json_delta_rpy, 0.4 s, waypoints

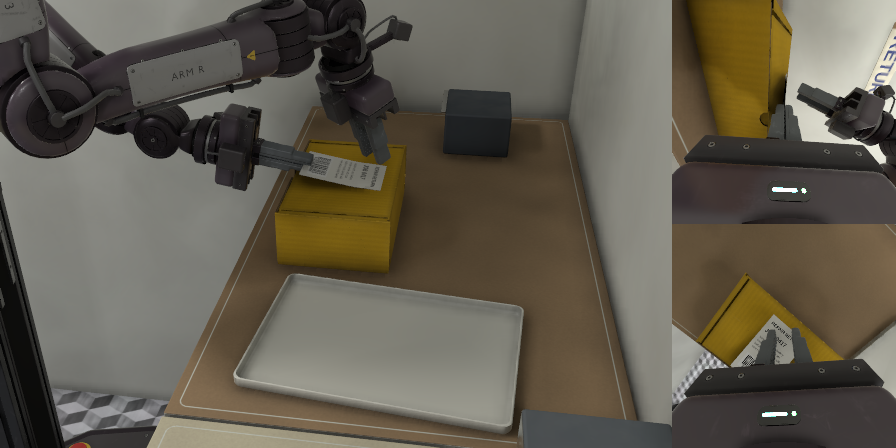R 477 11 123, 29 17 -94, 51 -86 0, 22. L 379 35 98, 95 -25 -17, 17 -4 99, 0. Base. Camera 336 -977 593, 7 86 -51, 100 -9 -1

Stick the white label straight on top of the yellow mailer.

{"right": {"position": {"x": -0.2, "y": 0.8, "z": -24.4}, "rotation": {"roll": 0.1, "pitch": -0.1, "yaw": 0.0}}, "left": {"position": {"x": 0.4, "y": -0.3, "z": -0.3}, "rotation": {"roll": 0.0, "pitch": 0.1, "yaw": 0.0}, "grip": 0.05}, "base": {"forward": 0.1, "left": 0.2, "turn_left": 0.0}}
